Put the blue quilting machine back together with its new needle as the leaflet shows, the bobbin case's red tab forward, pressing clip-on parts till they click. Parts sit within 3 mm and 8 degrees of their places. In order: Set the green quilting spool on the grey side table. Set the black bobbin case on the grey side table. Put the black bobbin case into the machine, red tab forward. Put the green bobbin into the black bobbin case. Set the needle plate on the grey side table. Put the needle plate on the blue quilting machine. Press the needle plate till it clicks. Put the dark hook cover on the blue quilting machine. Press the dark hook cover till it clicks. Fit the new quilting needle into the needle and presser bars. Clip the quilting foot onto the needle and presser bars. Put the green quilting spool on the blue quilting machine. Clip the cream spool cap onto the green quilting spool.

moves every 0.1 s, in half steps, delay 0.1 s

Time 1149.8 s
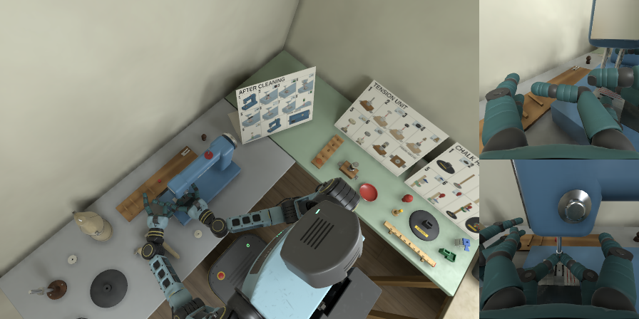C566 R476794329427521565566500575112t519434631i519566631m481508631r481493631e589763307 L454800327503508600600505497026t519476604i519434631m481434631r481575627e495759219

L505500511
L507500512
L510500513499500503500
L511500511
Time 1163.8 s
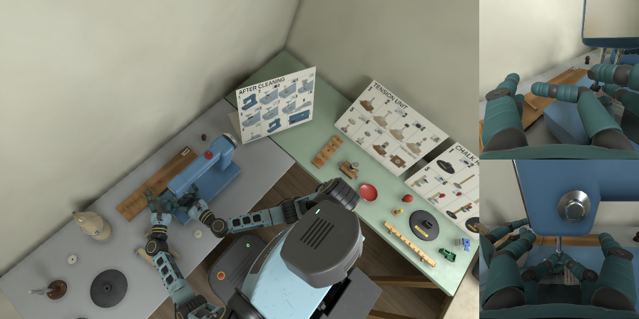C566 R476794329427521565566500575092t519458634i519566631m481508631r481493631e589763307 L457800330502508600600506497026t519476604i519434631m481434631r481574628e497760221

R499498503 Lr500501500
R501498502 Lr500500499
hold
Lr500500499
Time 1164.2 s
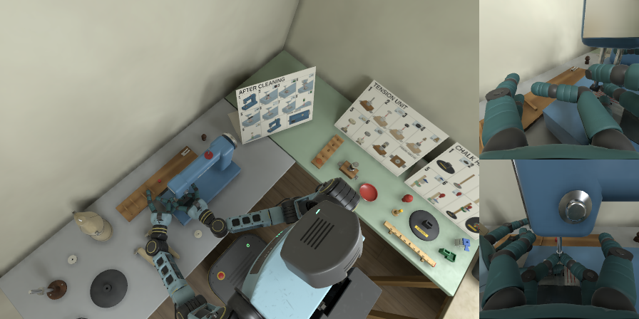C566 R476794329427521565566500575092t519458634i519566631m481508631r481493631e589763307 L458800330502508600600506497026t519476604i519434631m481434631r481573628e497760221

Lr500501500
hold
hold
hold
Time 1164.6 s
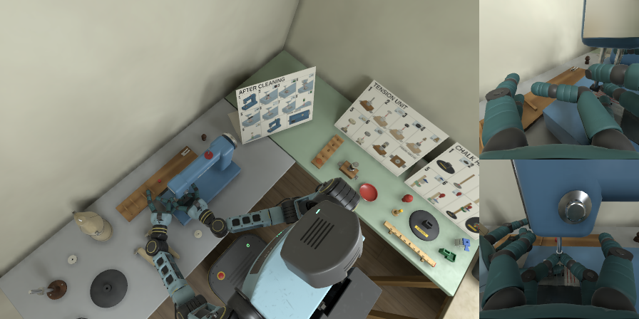C566 R476794329427521565566500575092t519458634i519566631m481508631r481493631e589763307 L457800330502508600600506497026t519476604i519434631m481434631r481574629e497760221

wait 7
L504498498
hold
hold
L504498498
hold
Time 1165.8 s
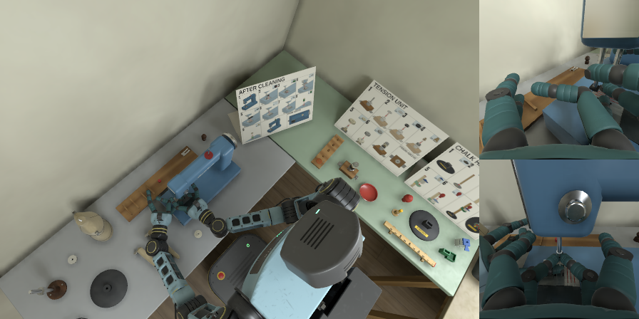C566 R476794329427521565566500575092t519458634i519566631m481508631r481493631e589763307 L458800330502508600600506497026t519476604i519434631m481434631r481573629e497760220

hold
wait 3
Lr500501500
hold
hold
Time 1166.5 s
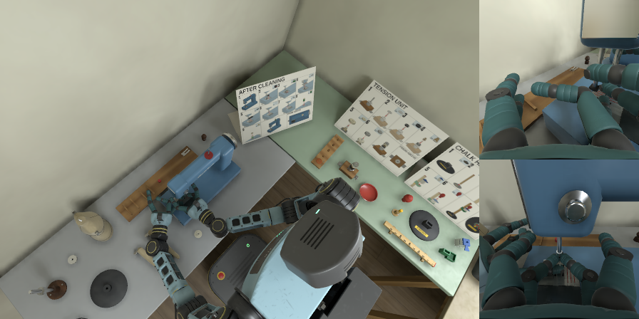C566 R476794329427521565566500575092t519458634i519566631m481508631r481493631e589763307 L458800330502508600600507497026t519476604i519434631m481434631r481573629e497760220

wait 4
L502496499499500498500
hold
hold
hold
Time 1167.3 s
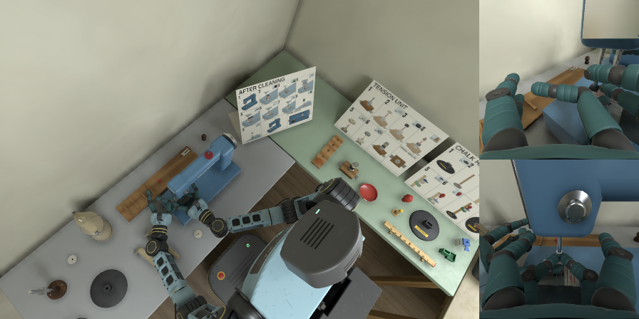C566 R476794329427521565566500575092t519458634i519566631m481508631r481493631e589763307 L458800330502509600600506497026t519476604i519434631m481434631r481573629e497760220

hold
hold
hold
hold
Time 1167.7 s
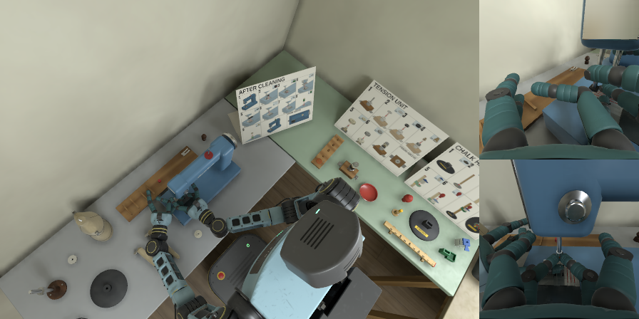C566 R476794329427521565566500575092t519458634i519566631m481508631r481493631e589763307 L458800330502509600600506497026t519476604i519434631m481434631r481574629e497760220

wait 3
L504500500501500502500
hold
hold
L504500498
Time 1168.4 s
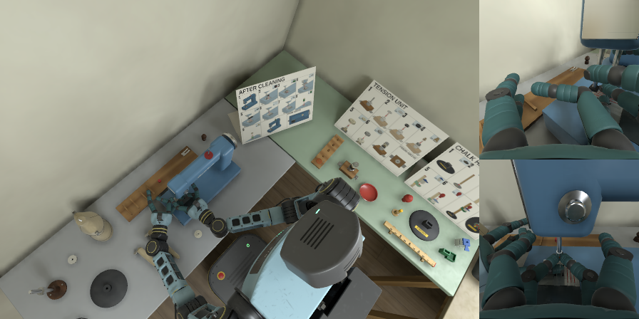C566 R476794329427521565566500575092t519458634i519566631m481508631r481493631e589763307 L458800330502508600600507497026t519476604i519434631m481434631r481574629e497760220

hold
L504500498
hold
L504498498
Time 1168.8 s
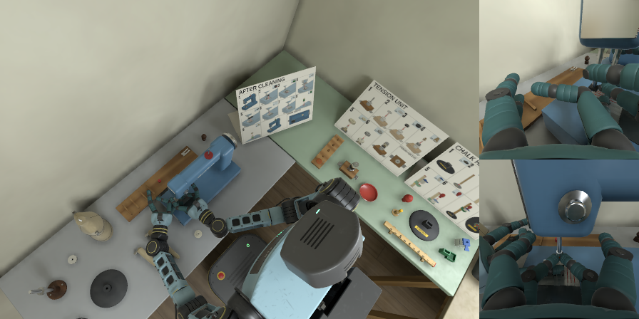C566 R476794329427521565566500575092t519458634i519566631m481508631r481493631e589763307 L458800330502508600600507497026t519476604i519434631m481434631r481574629e497760220

hold
L504498498
hold
hold
hold
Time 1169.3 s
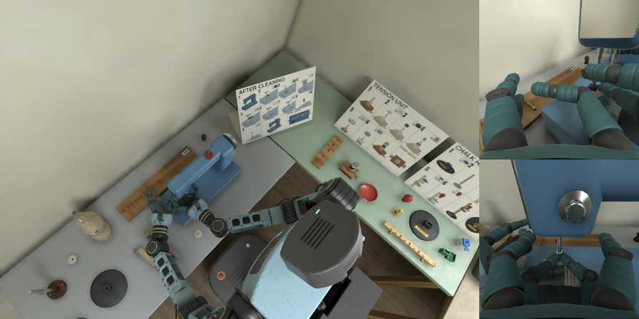C566 R476794329427521565566500575092t519458634i519566631m481508631r481493631e589763307 L458800329502508600600507497026t519476604i519434631m481434631r481573629e498760220

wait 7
L502498499
L502496499499500498500
hold
Lr500501500
hold
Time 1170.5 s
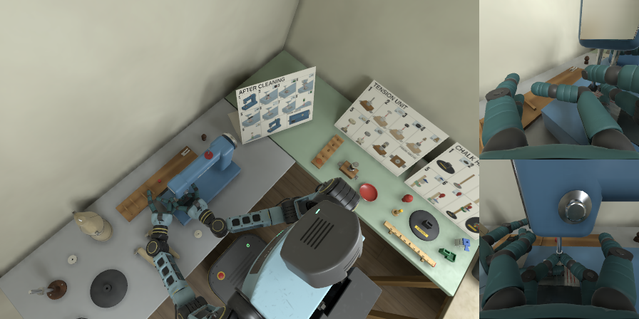C566 R476794329427521565566500575092t519458634i519566631m481508631r481493631e589763307 L458800329502509600600506497026t519476604i519434631m481434631r481574629e497760220

Lr500499500
hold
hold
hold
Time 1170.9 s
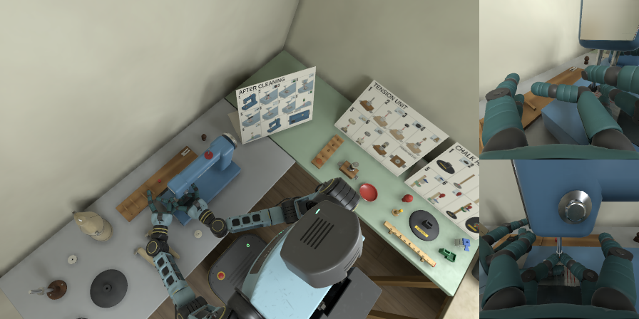C566 R476794329427521565566500575092t519458634i519566631m481508631r481493631e589763307 L458800329502509600600506497026t519476604i519434631m481434631r481573629e497760219

hold
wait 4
L502500499501500502500
hold
hold
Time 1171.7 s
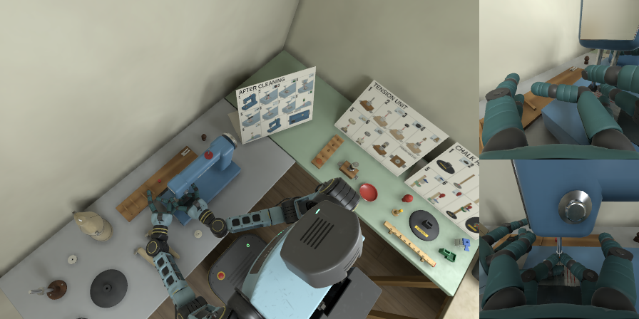C566 R476794329427521565566500575092t519458634i519566631m481508631r481493631e589763307 L458800329502509600600506497026t519476604i519434631m481434631r481573629e498760220

L504500500
hold
hold
hold
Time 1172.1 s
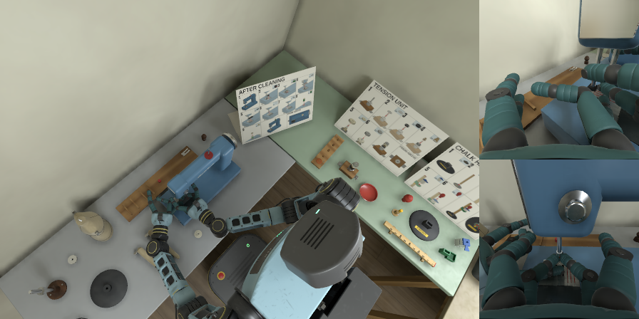C566 R476794329427521565566500575092t519458634i519566631m481508631r481493631e589763307 L458800329502508600600506497026t519476604i519434631m481434631r481573629e498760220

L502498499
hold
hold
hold
hold
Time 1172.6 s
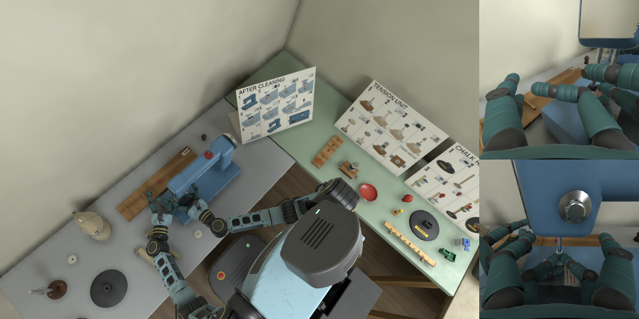C566 R476794329427521565566500575092t519458634i519566631m481508631r481493631e589763307 L458800329502508600600506497026t519476604i519434631m481434631r481573629e498760220

hold
L501500502
L500500504
L498498505
hold
L499498503
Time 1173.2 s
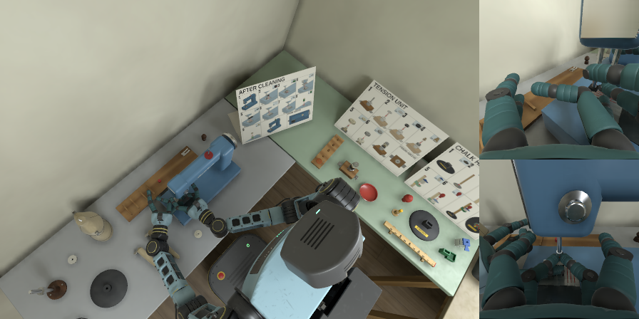C566 R476794329427521565566500575092t519458634i519566631m481508631r481493631e589763307 L458800330502508600600506497026t519476604i519434631m481434631r481573629e497760221

hold
hold
hold
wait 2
L504498498
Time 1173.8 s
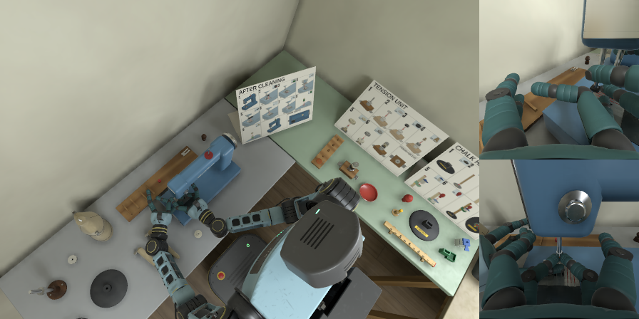C566 R476794329427521565566500575092t519458634i519566631m481508631r481493631e589763307 L458800330502508600600506497026t519476604i519434631m481434631r481573629e497760221

hold
hold
hold
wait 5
L502500499
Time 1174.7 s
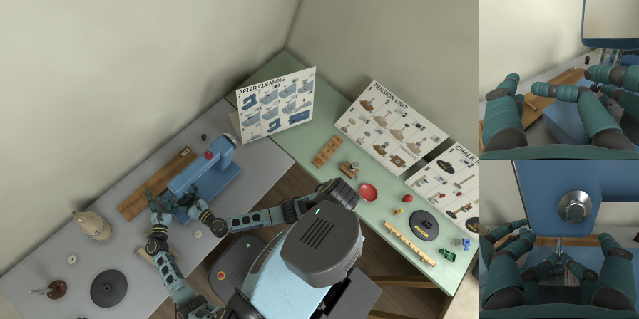C566 R476794329427521565566500575092t519458634i519566631m481508631r481493631e589763307 L458800330502508600600506497026t519476604i519434631m481434631r481573629e497760221

hold
L502500499501500502500
hold
hold
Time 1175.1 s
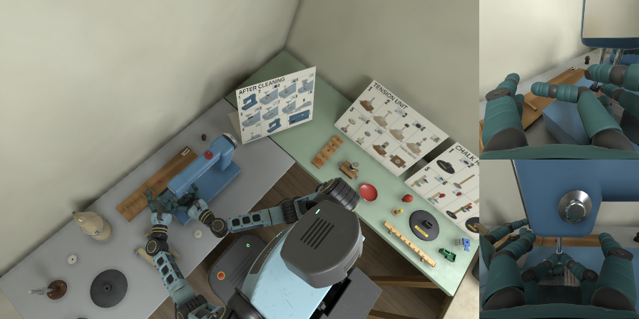C566 R476794329427521565566500575092t519458634i519566631m481508631r481493631e589763307 L458800330502508600600507497026t519476604i519434631m481434631r481573629e497760221

hold
hold
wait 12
L500498500500500500500
L500492500500500494500
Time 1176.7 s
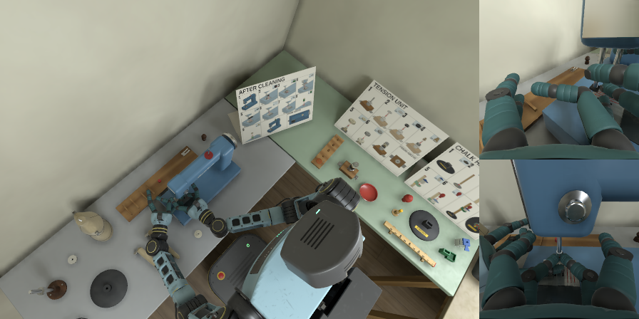C566 R476794329427521565566500575092t519458634i519566631m481508631r481493631e589763307 L458800330502508600600507497026t519476604i519434631m481434631r481573629e497760221

L498486501500502489500
L501486502500502489500
hold
hold
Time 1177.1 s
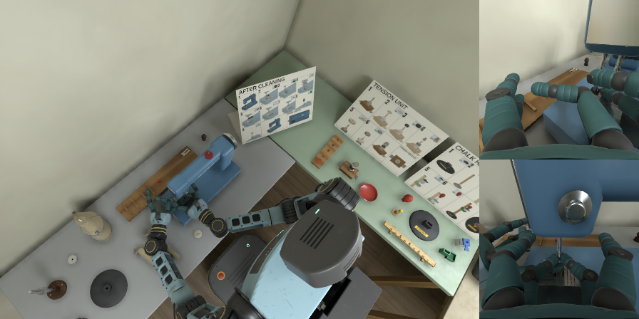C566 R476794329427521565566500575092t519458634i519566631m481508631r481493631e589763307 L457799330504508600600502496026t519476604i519434631m481434631r481575628e496760220

Lr500499501
hold
hold
L502504499500498506500r500498501
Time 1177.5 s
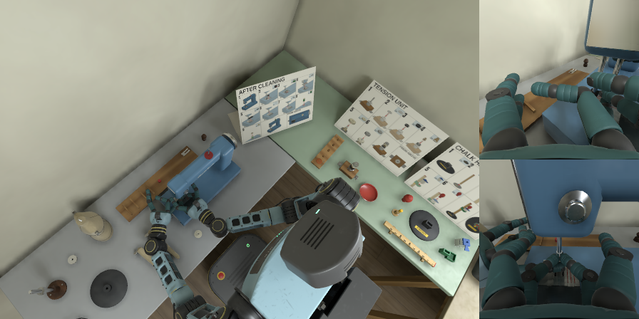C566 R476794329427521565566500575092t519458634i519566631m481508631r481493631e589763307 L457799330504508600600501496026t519476604i519434631m481434631r481576628e496760220

L504508498500498511500
L504510498500498511500r500499501
L504508500499500509500
L503504501500500504500
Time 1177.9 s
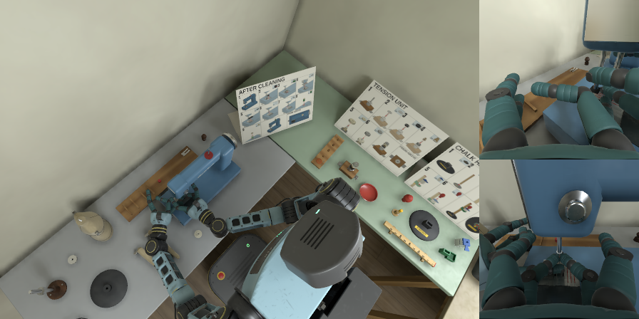C566 R476794329427521565566500575092t519458634i519566631m481508631r481493631e589763307 L458800330503508600600506497026t519476604i519434631m481434631r481576628e497760221

L502500499
hold
hold
hold
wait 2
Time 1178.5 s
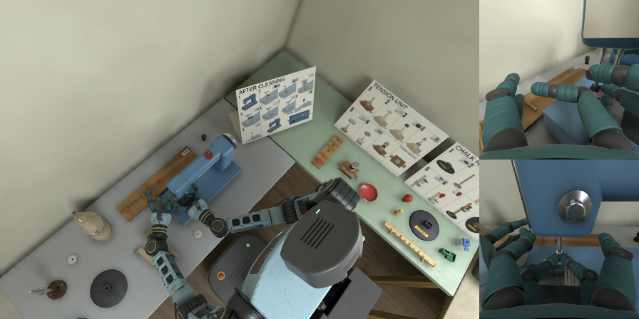C566 R476794329427521565566500575092t519458634i519566631m481508631r481493631e589763307 L457800330503508600600507497026t519476604i519434631m481434631r481575628e497760221

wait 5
L500498496e492496497
L497498493
L493498488500500500500
L488498487
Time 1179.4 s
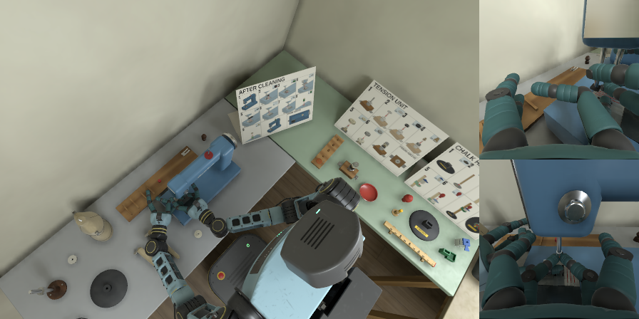C566 R476794329427521565566500575092t519458634i519566631m481508631r481493631e589763307 L457800329503509600600507497026t519476604i519434631m481434631r481575628e496760220

L487498488503498497500
L484500492504496494500
L488502498505494491500
L491502506506494489500
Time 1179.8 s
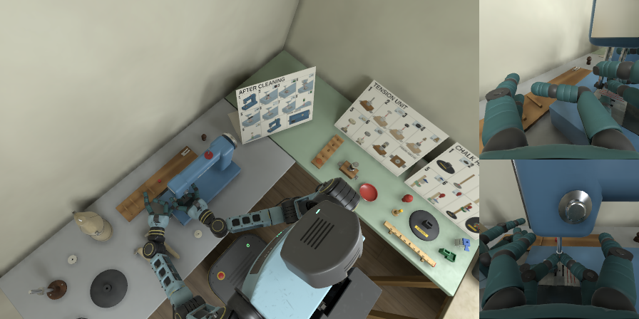C566 R476794329427521565566500575092t519458634i519566631m481508631r481493631e589763307 L454800328501507600600504498026t519476604i519434631m481434631r481575628e496759221

L497502510
L501500513
L504500509
L505498507
